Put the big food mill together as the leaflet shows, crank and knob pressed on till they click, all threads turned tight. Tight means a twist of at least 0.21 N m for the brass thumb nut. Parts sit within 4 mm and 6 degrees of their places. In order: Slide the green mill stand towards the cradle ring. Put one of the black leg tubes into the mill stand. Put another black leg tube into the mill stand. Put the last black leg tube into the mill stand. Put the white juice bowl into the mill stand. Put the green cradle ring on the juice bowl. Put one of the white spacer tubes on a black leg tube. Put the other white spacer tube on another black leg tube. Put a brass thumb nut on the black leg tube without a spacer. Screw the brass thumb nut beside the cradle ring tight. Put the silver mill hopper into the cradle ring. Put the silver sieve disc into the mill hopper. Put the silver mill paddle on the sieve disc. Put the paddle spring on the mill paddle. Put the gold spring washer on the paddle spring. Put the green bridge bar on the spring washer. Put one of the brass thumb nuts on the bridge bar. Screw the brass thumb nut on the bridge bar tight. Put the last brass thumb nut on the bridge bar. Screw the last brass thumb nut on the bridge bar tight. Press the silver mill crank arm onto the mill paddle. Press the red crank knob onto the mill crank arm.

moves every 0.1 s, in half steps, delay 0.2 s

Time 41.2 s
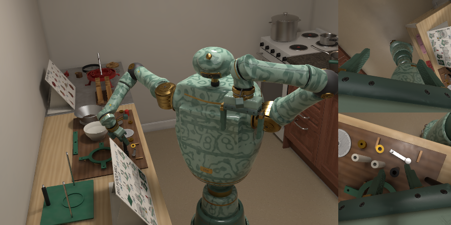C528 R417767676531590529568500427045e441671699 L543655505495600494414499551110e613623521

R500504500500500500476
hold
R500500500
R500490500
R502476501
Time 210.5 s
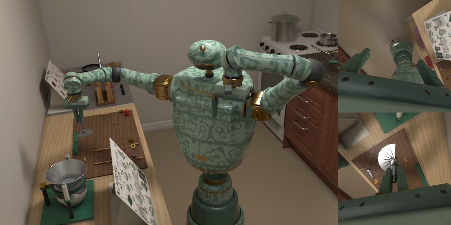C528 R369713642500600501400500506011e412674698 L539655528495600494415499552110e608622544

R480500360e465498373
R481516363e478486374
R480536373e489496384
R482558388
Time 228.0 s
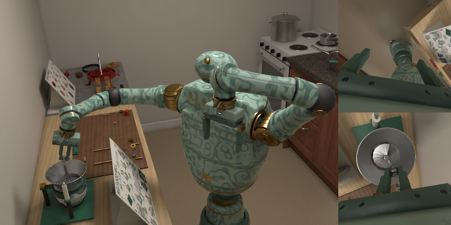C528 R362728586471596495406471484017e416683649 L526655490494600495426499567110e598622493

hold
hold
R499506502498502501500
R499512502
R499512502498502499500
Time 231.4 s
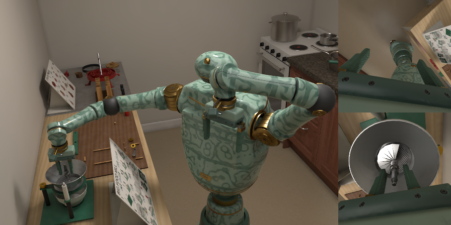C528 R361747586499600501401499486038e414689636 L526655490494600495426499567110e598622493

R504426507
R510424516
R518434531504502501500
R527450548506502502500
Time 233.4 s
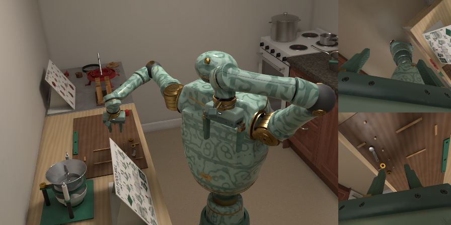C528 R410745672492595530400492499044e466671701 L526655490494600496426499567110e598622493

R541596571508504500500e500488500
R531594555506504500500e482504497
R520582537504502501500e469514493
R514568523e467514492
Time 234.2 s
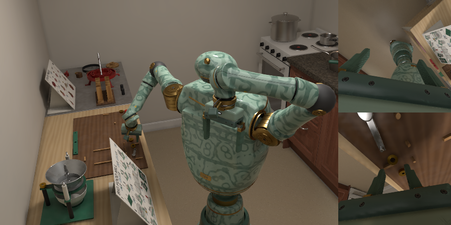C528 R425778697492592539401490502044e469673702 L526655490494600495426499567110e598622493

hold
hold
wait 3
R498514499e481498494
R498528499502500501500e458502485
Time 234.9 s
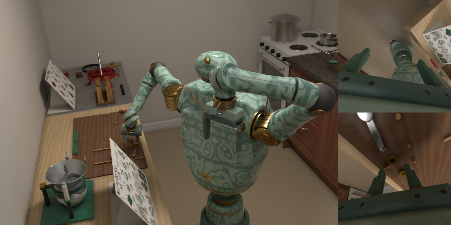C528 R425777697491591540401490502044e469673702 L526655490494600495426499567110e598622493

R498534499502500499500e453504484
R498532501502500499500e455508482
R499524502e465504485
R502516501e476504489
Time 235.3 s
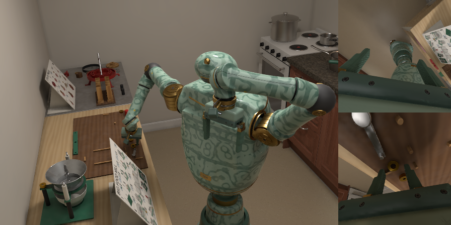C528 R424783697492591541400490501044e463673700 L526655490494600495426499567110e598622493

Re487500494
hold
R500502500500500500460
R500502500500500500460
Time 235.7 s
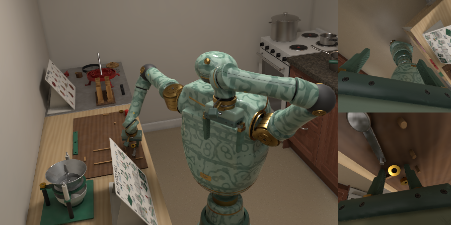C528 R424786697492591541400491501044e457674698 L526655490494600495426499567110e598622493

R500500500500500500473
hold
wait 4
R500468500e511474503
R498432499e525448506
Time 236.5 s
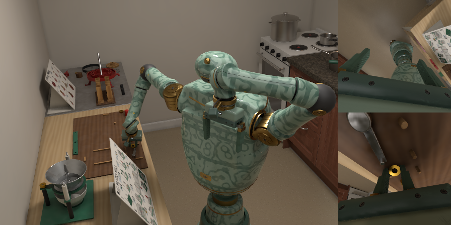C528 R424786697492591541400491501026e457674698 L526655490494600495426499567110e598622493

R497402491498500501500e543434509
R490386478e550434507
R479378460495500503500e544438501
R466382440493500504500e530452497
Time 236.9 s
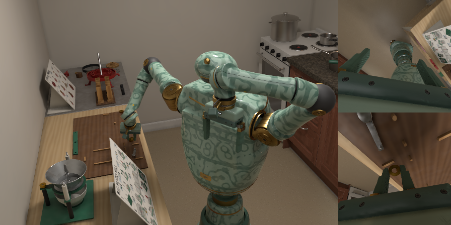C528 R424774696492591540400490502026e462665699 L526655490494600495426499567110e598622493

R451398414490500505500e506474495
R440418394488498507500e474496490
R432436379485498508500e448512484
R430448372483498507500e433526480
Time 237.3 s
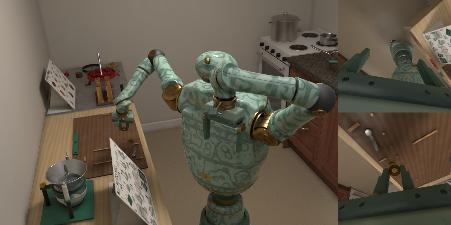C528 R417750684489593536401487502026e469655699 L526655490494600495426499567110e598622493

R429456370483498507500e422538474
R429460370483498509500e418542467
R429466370483498509500e416550460
R430472372483498509500
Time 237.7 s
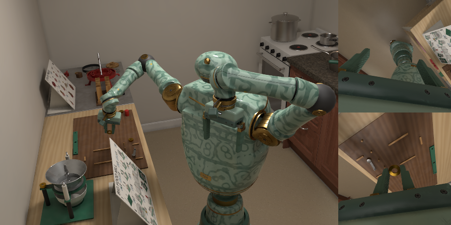C528 R400737654482596524402481503026e456660695 L526655490494600495426499567110e598622493

R428476372484498510500
R430480372484498510500
R430484372484498510500
R429488374484498512500
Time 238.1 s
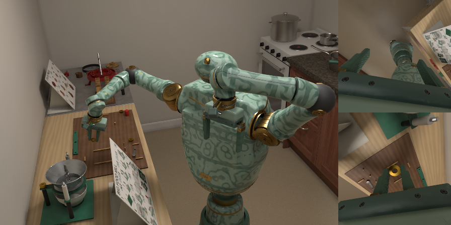C528 R385732627476596512403476504026e437670684 L526655490494600495426499567110e598622493

R431492377484498512500e442550407
R437492385484498510500e454536411
R445494404487498509500
R457498427489498507500
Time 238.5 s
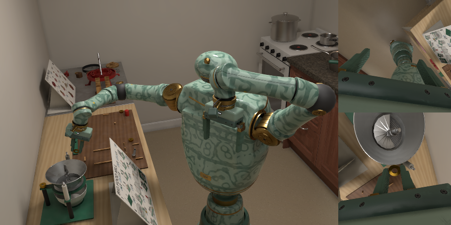C528 R372730604471596503405471506026e423683665 L526655490494600495426499567110e598622493

R471498451494500506500
R481498471496500505500
R491498487
hold
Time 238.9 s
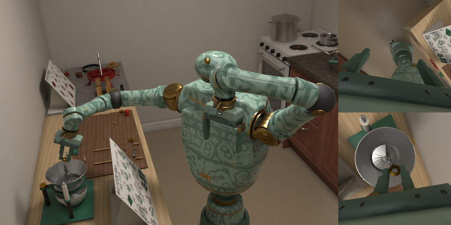C528 R362729586466594495406467508026e417688651 L526655490494600495426499567110e598622493

hold
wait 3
R501500502
hold
hold
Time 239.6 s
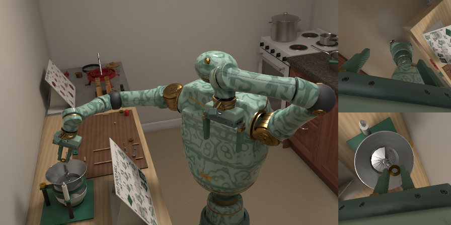C528 R361729585466594495406466508026e416688650 L526655490494600495426499567110e598622493

hold
R500506500
R502512501498500499500
R502516501
R502516501
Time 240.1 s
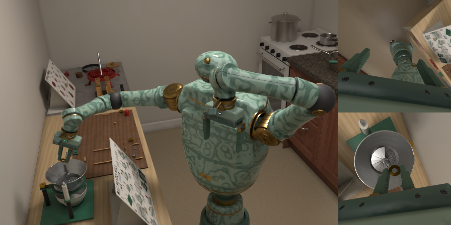C528 R361730585466594495406466508026e417688650 L526655490494600495426499567110e598622493

R502516501
R502514501
R504514501
R504512501
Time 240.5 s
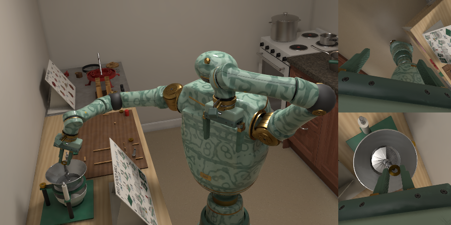C528 R361733585466594494406466508026e417689651 L526655490494600495426499567110e598622493

R504510501
R502506501
R498506499
R494506498501500498500
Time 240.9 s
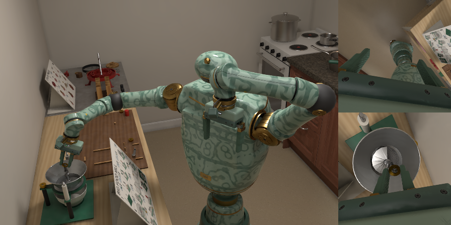C528 R362736586466594494406466508026e417690651 L526655490494600495426499567110e598622493

R496506499502500486500
R498504501506500475500
R500506500507500469500
R502506501505500468500
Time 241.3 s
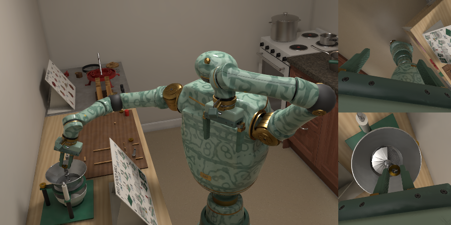C528 R361738585470595495405470508026e417691649 L526655490494600495426499567110e598622493

R502506501505500470500
R502504501506500475500
R502502501505500485500
hold
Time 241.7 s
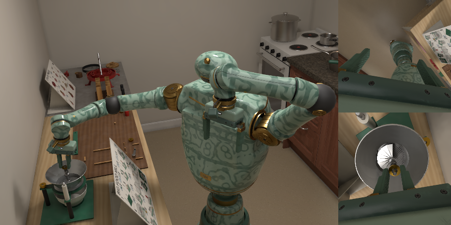C528 R361739586492600499401492508026e414690640 L526655490494600495426499567110e598622493

hold
hold
R502508501
R500516500
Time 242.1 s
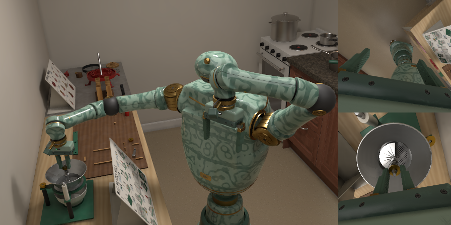C528 R361739586499600501400499508026e414689636 L526655490494600495426499567110e598622493

R500516500
R500510500498500499518
hold
hold
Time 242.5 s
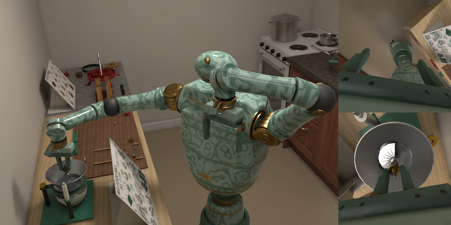C528 R361742586499600501400499508026e414690636 L526655490494600495426499567110e598622493

hold
R501496502
R501484511
R501468523500498500500
R503458547
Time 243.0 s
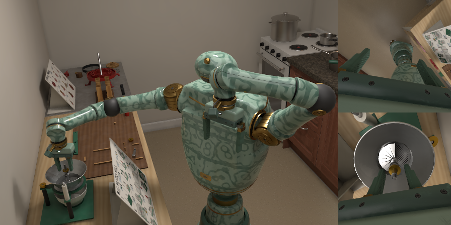C528 R361742586499600500400499507044e414690636 L526655490494600495426499567110e598622493

R502454570500496500500
R502462597500496500500
R502472618500494500500
R504494633501494498500
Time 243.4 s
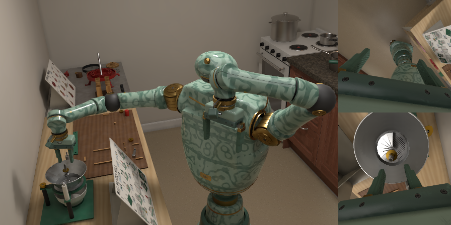C528 R362735595499600500400499506044e415686644 L526655490494600496426499567110e598622493

R504516637501492498500
R503546635500492500500
R502568626502494501500
R504586606502496501500
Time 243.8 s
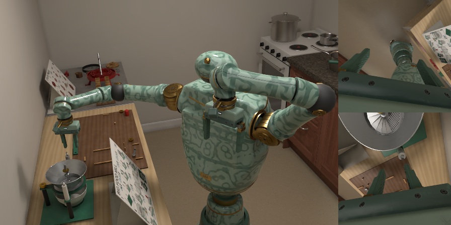C528 R362733622500600500400500501044e421682663 L526655490494600496426499567110e598622493

R502594584500496500500
R502590557
R500576534
R502546515
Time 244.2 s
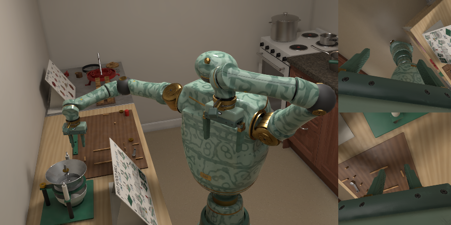C528 R363750645499600501400499497044e428680674 L526655490494600496426499567110e598622493

hold
R502500501
hold
hold
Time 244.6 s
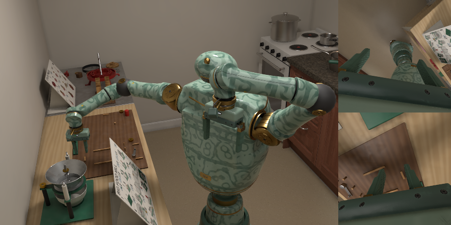C528 R363761649500600501400500497044e428682673 L526655490494600495426499567110e598622493

hold
R501498498
hold
R501500498
hold
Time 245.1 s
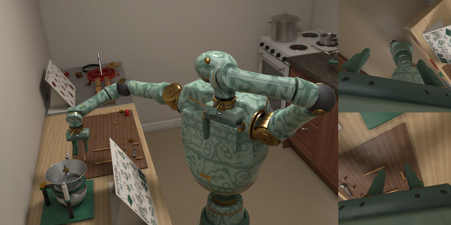C528 R363761649499600501400499497044e428682673 L526655490494600495426499567110e598622493

hold
R500498500
B499499500
B498497501
B495494502
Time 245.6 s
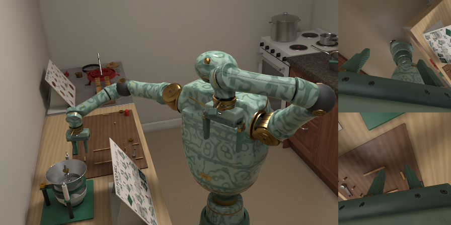C528 R363761649499600501400499497044e427682673 L526655490494600495426499567110e598622493

B492491503
B489487504
B486484505
B484481506
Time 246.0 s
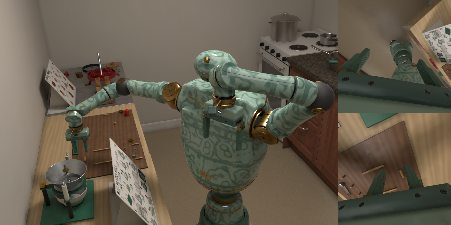C528 R362761651499600501400499496044e427682675 L526655494494600496425499567110e598622496

B482478507
B480476508
B477474509
B475471509
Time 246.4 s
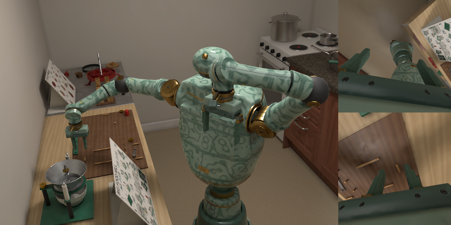C528 R360761659499600501400499494044e424682684 L527655505494600495424499565110e598622507

B474469510
B473467510
B472466511
B471465511
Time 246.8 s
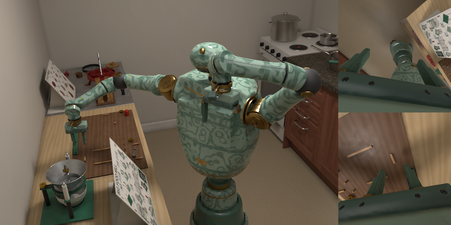C528 R356761670499600501400499491044e420682696 L528655521495600495422499563110e599622524

B470464511
B469463511
B469463512
B469464512
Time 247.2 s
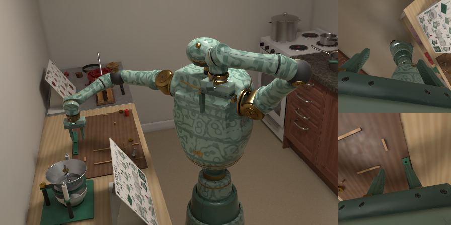C528 R351761683499600501401499488044e414682711 L527655539495600495420499561110e598622545

B470465512
B471465511
B471465511
B472467510
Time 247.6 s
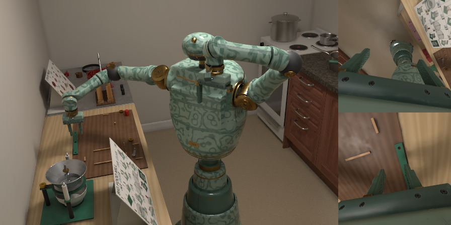C528 R346761697499600501401499484044e407682726 L527655559495600495418499558110e597622567

B474469510
B476471509
B477473509
B479475508
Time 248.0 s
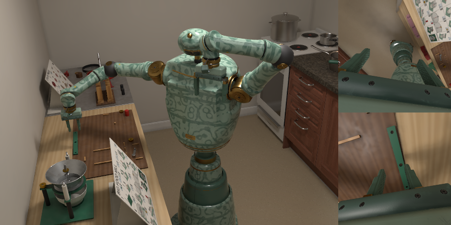C528 R340761709499600501402499482044e401682740 L525655577495600495417499555110e596622587

B481477507
B484480506
B486484505
B489487504
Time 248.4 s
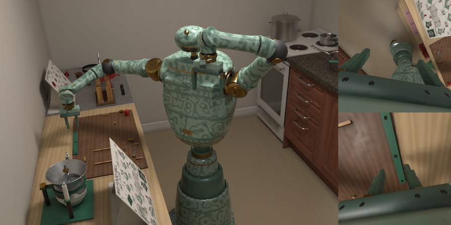C528 R336761717499600501402499479044e396682751 L524655589495600494415499553110e594622602

B491490503
B494493502
hold
hold
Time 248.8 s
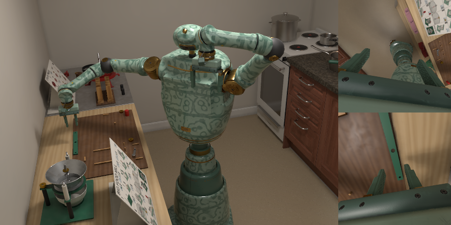C528 R334761722499600501402499478044e393682757 L523655596495600494415499552110e593622611

hold
hold
hold
hold
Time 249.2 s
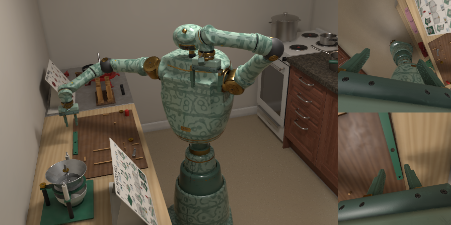C528 R334761722499600501402499478044e392682757 L523655596495600495415499552110e593622612

hold
hold
hold
hold
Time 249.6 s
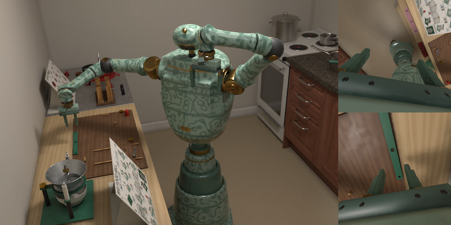C528 R334761722499600501402499478044e392682757 L523655596495600495415499552110e593622612

R500516500
R501532498
R501544496500498500500
R501548496
R503546497
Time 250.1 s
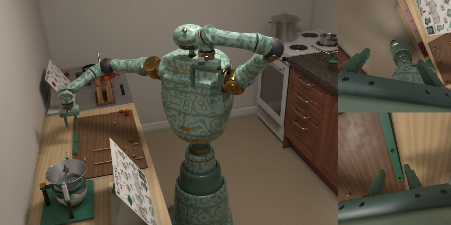C528 R334764722499600501402500478044e392684756 L523655596495600494415499552110e593622612

R502540499
R502524501
hold
hold
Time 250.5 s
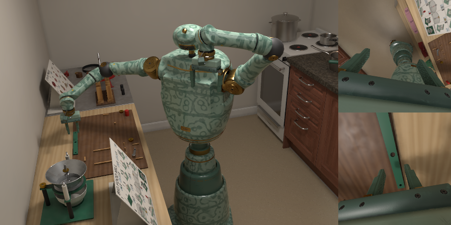C528 R334773721499600501403500477044e391688753 L523655596495600495415499552110e593622612

hold
R500498500
R500500500
R500508500
R500518500500498500500
R500532500
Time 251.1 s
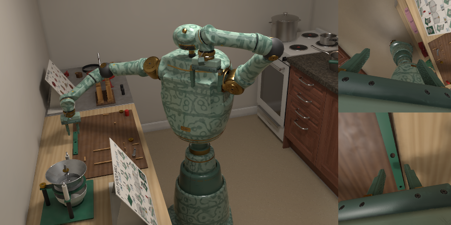C528 R334775721499600501403499477044e391688753 L523655596495600495415499552110e593622612

R500544500
R500544500
R500534500
R500522500
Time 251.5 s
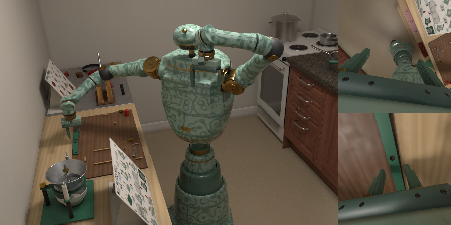C528 R334781721499600501403500476044e391692750 L523655596495600494415499552110e593622612

R502516501
hold
hold
hold
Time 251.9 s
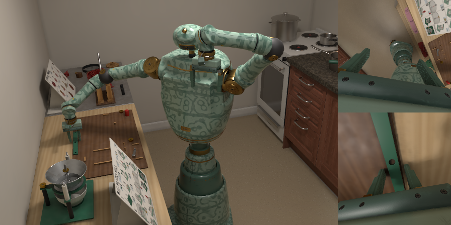C528 R334787721499600501403500476044e391695748 L523655596495600495415499552110e593622612

R500498500500500500460
R500498500500500500460
R500500500500500500464
hold
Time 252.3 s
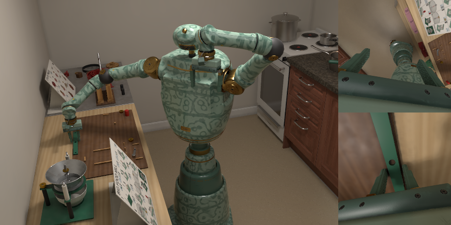C528 R334787721499600501403500476025e391696748 L523655596495600495415499552110e593622612

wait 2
R500466500
R501430498
R503396490499502502500
R505380476498506506500
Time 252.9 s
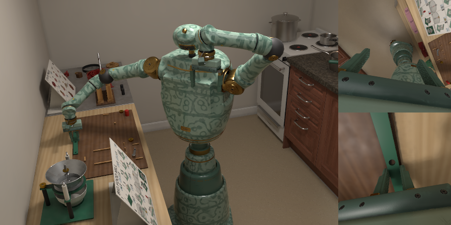C528 R334785721499600501403499476025e391694749 L523655596495600495415499552110e593622612

R508372452497510511500
R514378427497514516500
R518402399497520522500
R521422383496522528500
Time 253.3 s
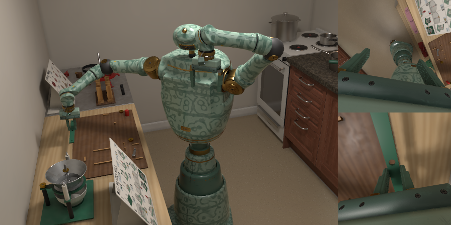C528 R335762716494600500402494480025e392683757 L523655596495600494415499552110e593622612

R519420389496520526500
R516410413497516522500
R511410443498512514500
R506422466500506508500
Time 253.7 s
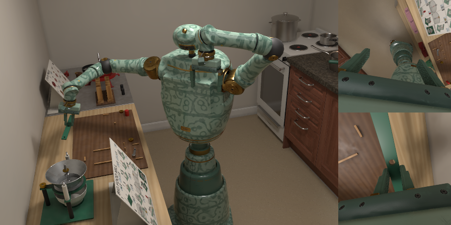C528 R338743693476597500403476495025e391682754 L523655596495600495415499552110e593622612

R503454484501502504500
R502484494
hold
hold
